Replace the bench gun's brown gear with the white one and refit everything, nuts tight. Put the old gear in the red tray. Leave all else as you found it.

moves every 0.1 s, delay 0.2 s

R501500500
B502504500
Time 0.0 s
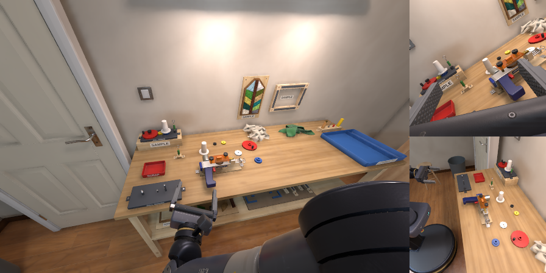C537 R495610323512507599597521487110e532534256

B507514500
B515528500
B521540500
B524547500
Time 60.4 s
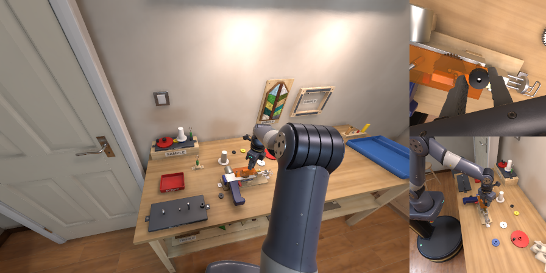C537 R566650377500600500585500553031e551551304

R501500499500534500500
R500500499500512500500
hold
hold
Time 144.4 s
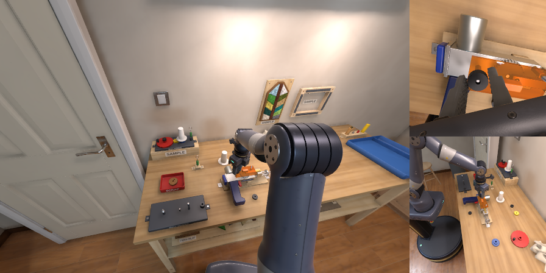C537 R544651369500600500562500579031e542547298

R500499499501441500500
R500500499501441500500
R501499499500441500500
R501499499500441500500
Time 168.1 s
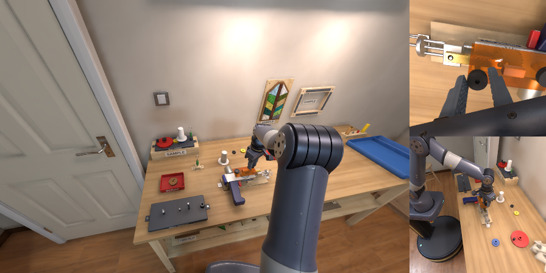C537 R566650377500600500434500425031e551551304

R501499499500441500500
R500499499501441500500
R500499499501441500500
R500499499501442499500
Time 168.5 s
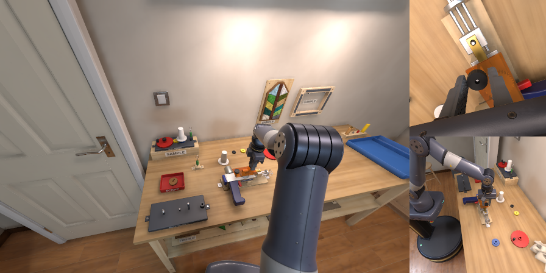C537 R566650377500600500519500402031e551551304

R501500499500441499500
R500500499500445500469
R500500500500466500500
R500499499500488500500
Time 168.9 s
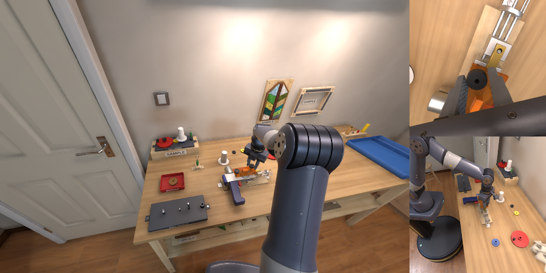C537 R566650377500600500587500450027e551551304

hold
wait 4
R500498499
hold
hold
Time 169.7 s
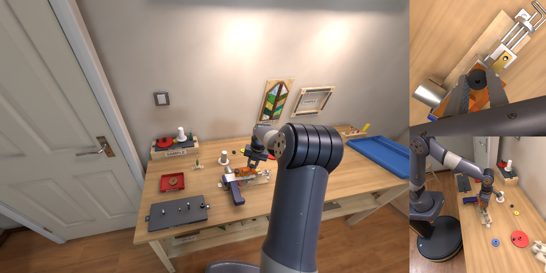C537 R566650377500600500592500460025e551551304

R500498498500525500500
R500498498500550500500
R500498498500558500500
R500498498500558500500
R501498498500559500500
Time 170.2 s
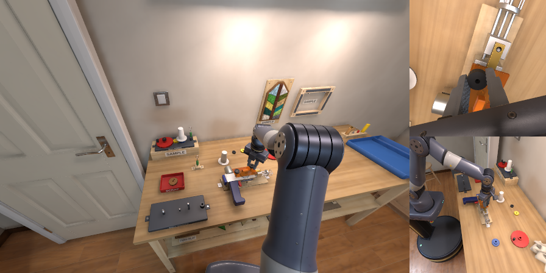C537 R566650377500600500554500416025e551551304

R501498498499559501500
R501498498499560501500
R501498498499560500500
R500498498499559500500
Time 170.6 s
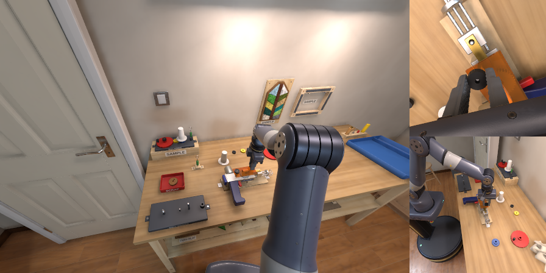C537 R566650377500600500479500402025e551551304

R500498498499559500500
R500498497499560501500
R500498497499560501500
R500498497499559501500
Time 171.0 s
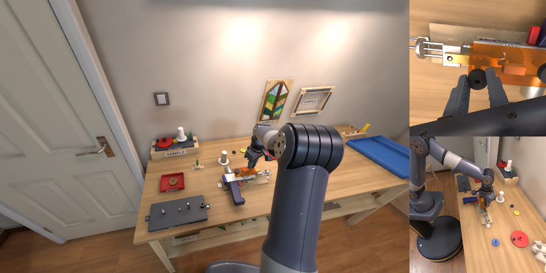C537 R566650377500600500406500467025e551551304

R500498497499559501500
R500498497499559501500
R500498497499560501500
R500498498500560501500
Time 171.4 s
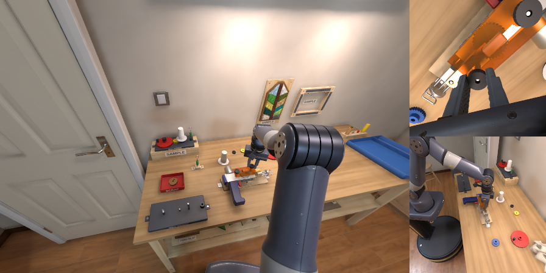C537 R566651377500600500415500552024e551551304

R500498498500559501500
R500498498500560501500
R500498498500559501500
R500498498500559501500
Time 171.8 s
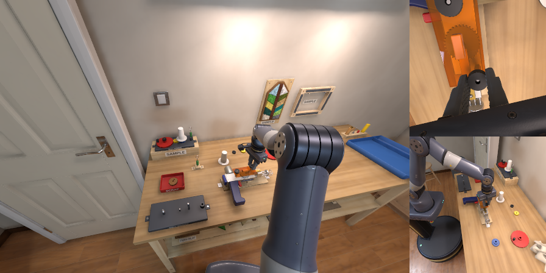C537 R566651377501600500489500599024e551551304

R500498498500559501500
R500498498500559501500
R500498498500559501500
R500499498500559501500
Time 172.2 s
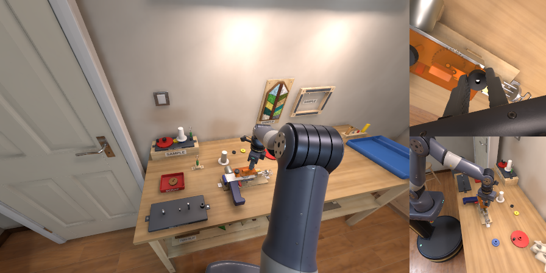C537 R566651377500600500571500571024e551551304

R500499498500555500500
R500498497500534500500
hold
R500498497499502500500
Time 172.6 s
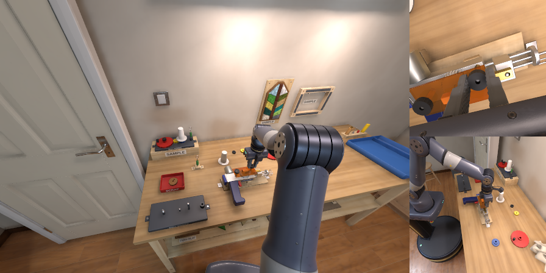C537 R566651377501600500600499508024e551551304

hold
hold
R500499499500500500500
hold
hold
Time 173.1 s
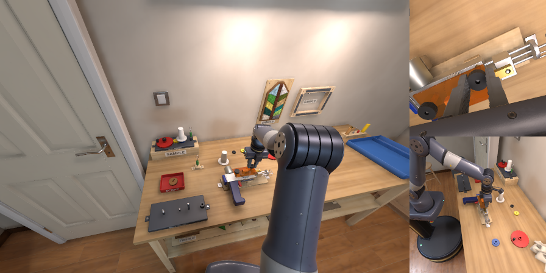C537 R566651377501600500600499503024e551551304

hold
R500499498500475500510
R500498498500450500507
R500498498500441500500
R500499498500440500500
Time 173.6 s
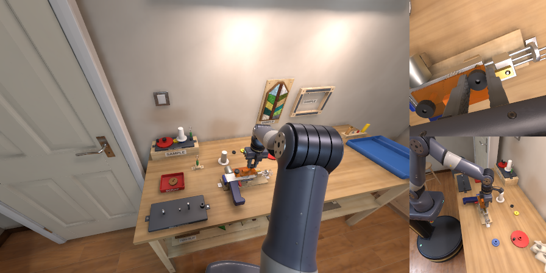C537 R566651377501600500598499517029e551551304

R500499499500441500500
R501499499500441500500
R501500499500441500500
R500499499501441500500
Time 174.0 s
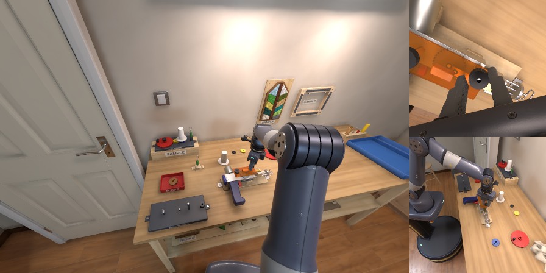C537 R566650377500600500538500593031e551551304

R500499499501441500500
R500499499500440500500
R500499499500441500500
R500499499501441500500
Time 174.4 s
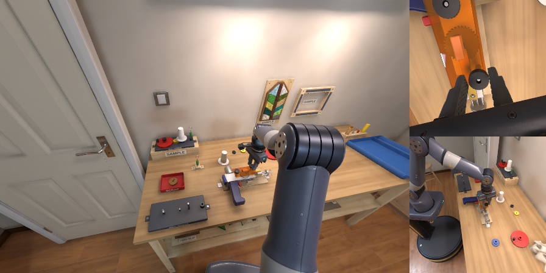C537 R566650377500600500451500587031e551551304

R501499499501441499500
R501499499500441499500
R500499499500441500500
R500499499500441500500
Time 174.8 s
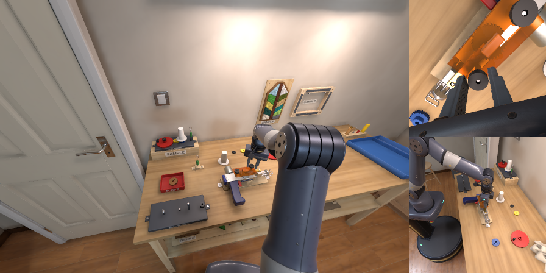C537 R566650377500600500401500515031e551551304

R500499499501442500500
R500499500501441500500
R501499500500441499500
R501499499500441499500
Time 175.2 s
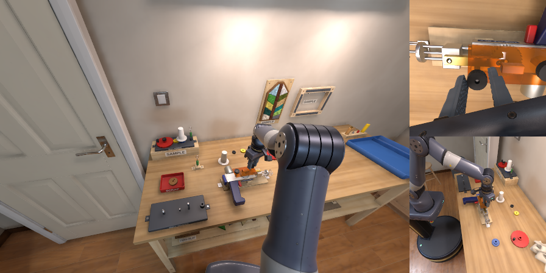C537 R566650377499600500426500432031e551551304

R500499499501441500500
R500499499501441500500
R500499499500441500500
R500499499500441500500
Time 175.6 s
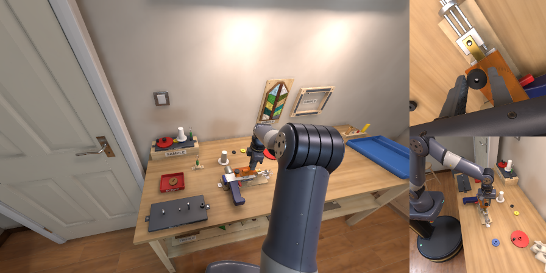C537 R566650377500600500507500400031e551551304

R500500499501441500500
R500499499501444500469
R501499499500466500500
R501499499500488500500
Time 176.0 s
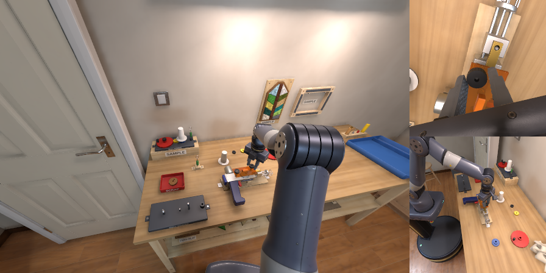C537 R566650377500600500582500443031e551551304

hold
hold
hold
R501500499500525500500
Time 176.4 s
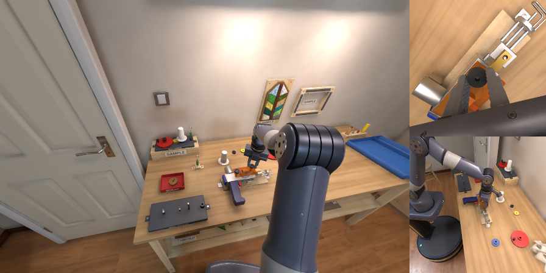C537 R566650377500600500592500461026e551551304

R501500499500550500500
R501500499500559500500
R501500499500560500500
R501500499499560500500
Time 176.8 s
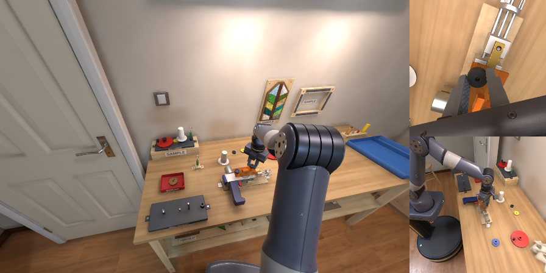C537 R566650377500600500564500423026e551551304

R501500498499559500500
R502500498499560500500
R502500498499560501500
R501500497499560501500
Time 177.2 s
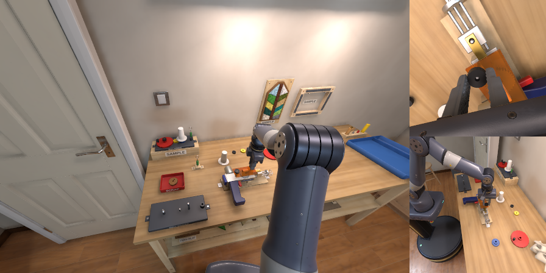C537 R566650377500600500469500405026e551551304

R501500497499560500500
R501500497499560500500
R501500496499560501500
R501500496499560501500
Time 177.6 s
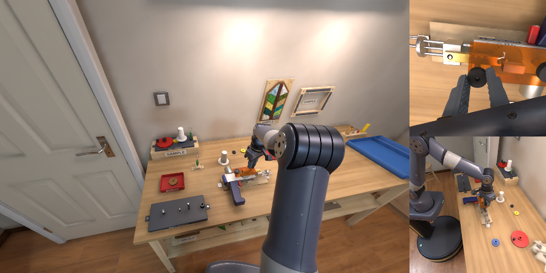C537 R566650377500600501406501465026e551551304

R500500496499561501500
R500500496499560502500
R499500496499560502500
R499500496499560502500
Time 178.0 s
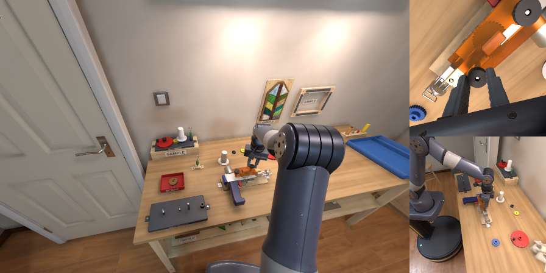C537 R566650377501600501415500552026e551551303

R499500497499559502500
R499500497500559502500
R499500497500560501500
R499500498500561501500
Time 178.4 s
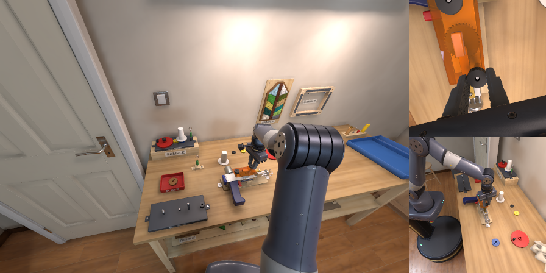C537 R566650377501600500487500599026e551551304

R498500498500560501500
R499500498500559501500
R499500499500559501500
R499500499500560501500
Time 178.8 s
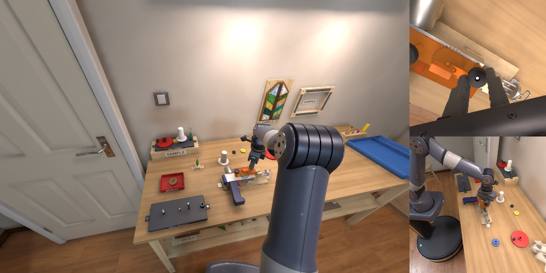C537 R566650377501600500570499571026e551551304

R499500499500555501500
R499500499500534501500
hold
R500500499500502501500
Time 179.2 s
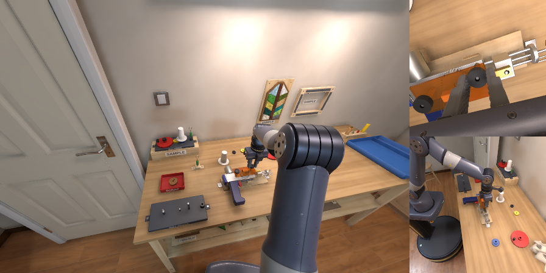C537 R566650377501600500600499504026e551551304

hold
hold
R500500499500475501510
R500500500500450501505
R500500500500442501500
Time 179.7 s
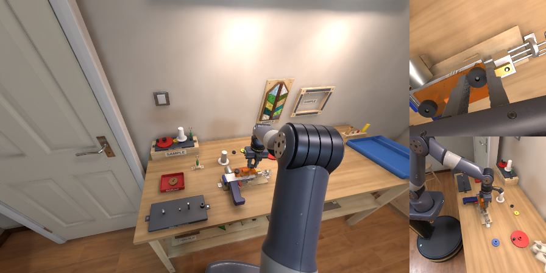C537 R566650377501600500600499508026e551551304

R500499499501441500500
R500499499501440500500
R500499499500440500500
R500500499500441500500
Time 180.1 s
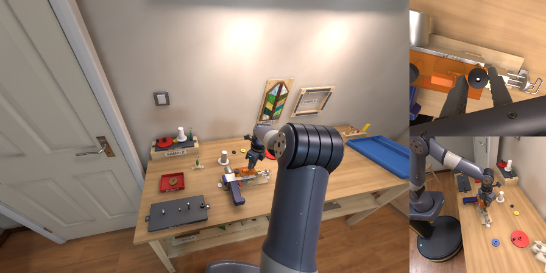C537 R566650377500600500557499582031e551551304

R500500499500441500500
R501499499500441500500
R501499500501441500500
R500499500501441500500
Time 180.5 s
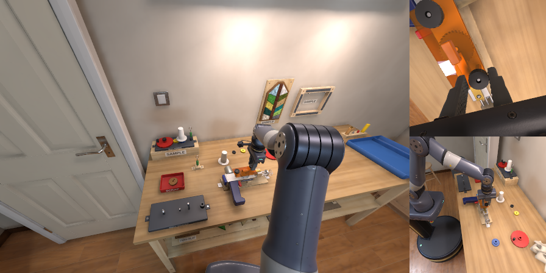C537 R566650377500600500472500596031e551551304

R500500499500440500500
R500500499500440500500
R501499499501441500500
R501499499501441499500
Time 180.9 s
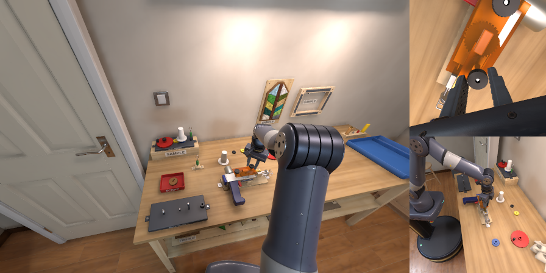C537 R566650377500600500407500537031e552551304

R500500499500441499500
R500500499500441500500
R500499499500441500500
R500499499501441500500
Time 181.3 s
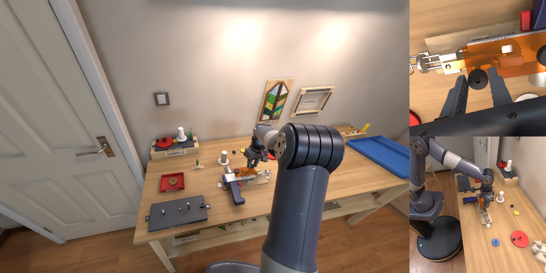C537 R566650377500600500413500450031e551551304

R500499500501441500500
R501499500500440499500
R501500499500441499500
R500500499501441500500
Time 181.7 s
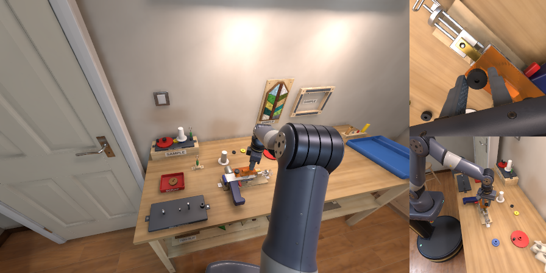C537 R566650377500600500474500403031e551551304

R500499499501441500500
R500499499500441500500
R500500499500445500469
R500500500500466500500
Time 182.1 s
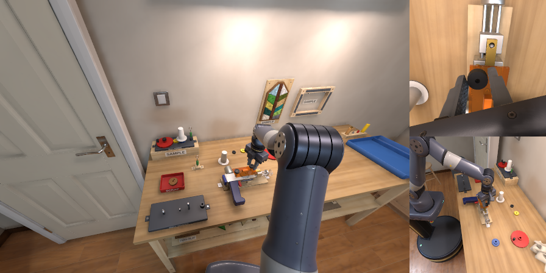C537 R566650377500600500568500427031e551551304

R500499499500488500500
hold
hold
hold
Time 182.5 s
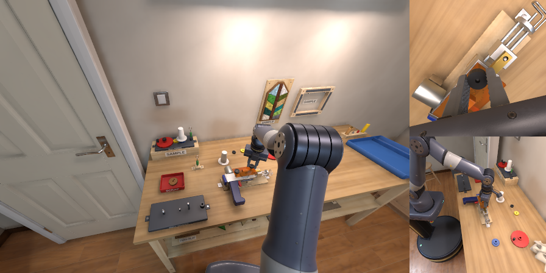C537 R566650377500600500592500461026e551551304

R500499499500525500500
R500499499500550500500
R500499499500558500500
R500499499500559500500
R500499499500559500500
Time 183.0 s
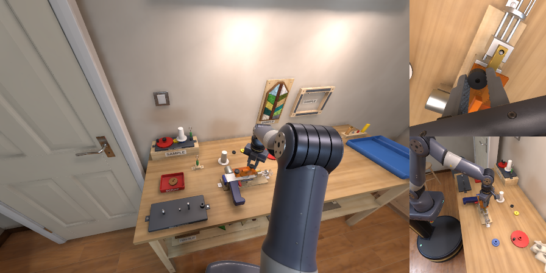C537 R566650377500600500563500422026e551551304

R500499499500560500500
R500499499500559501500
R500499499500559501500
R500499499500559501500
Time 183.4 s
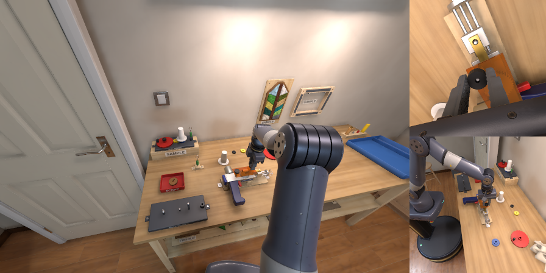C537 R566650377500600500478500402026e551551304

R500500499500559501500
R500500499499559501500
R500500499499559501500
R500500499500559501500
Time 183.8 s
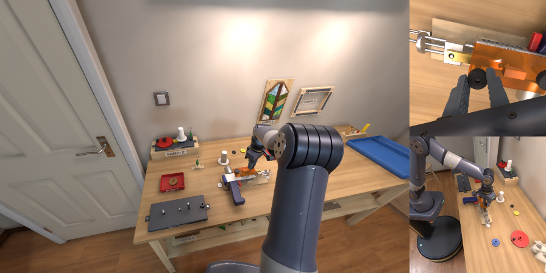C537 R566651377500600500410500456026e551551304

R500500499500559501500
R500500499500559501500
R500500499500560501500
R500500499500559501500
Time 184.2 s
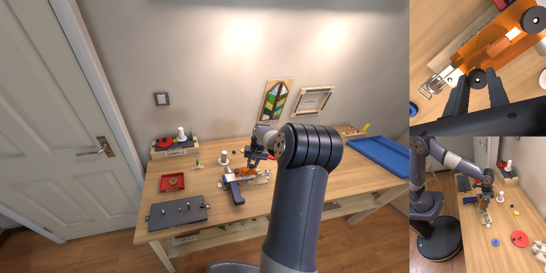C537 R566651377501600500410501543026e551551304

R500500499500559501500
R500500499501560501500
R500500499501559501500
R500500499501559501500
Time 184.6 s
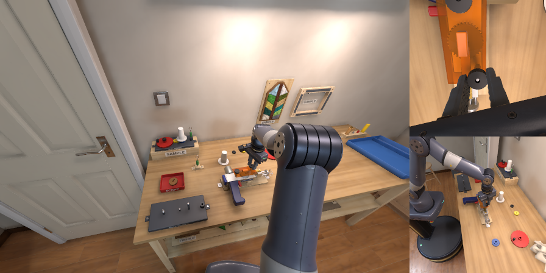C537 R566651377501600500467501594026e551551305

R500500499501559501500
R500500499501559501500
R500500499500559500500
R500500499500558500500
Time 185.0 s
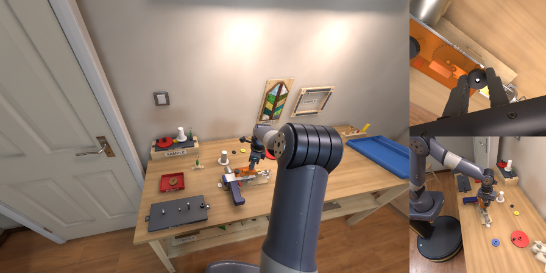C537 R566651377500600500563500578026e551551304

R500500499500555500500
R500500499500534500500
R500500499500512500500
hold
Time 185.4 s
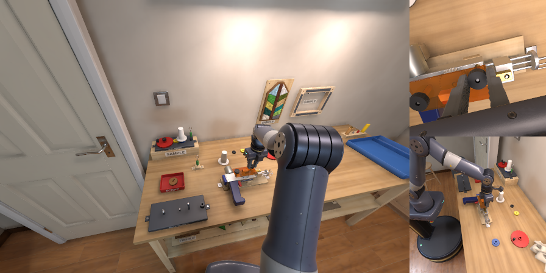C537 R566651377501600500600499507026e551551304

hold
R500500499500475500510
R500500499500450500505
R500499500500442500500
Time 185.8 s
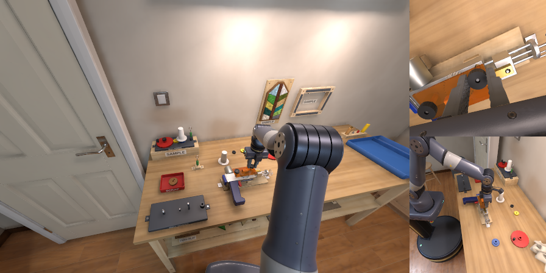C537 R566651377501600500600499508027e551551304

R501499500500442500500
R501499499501442500500
R500499499501441500500
R500499499500441500500
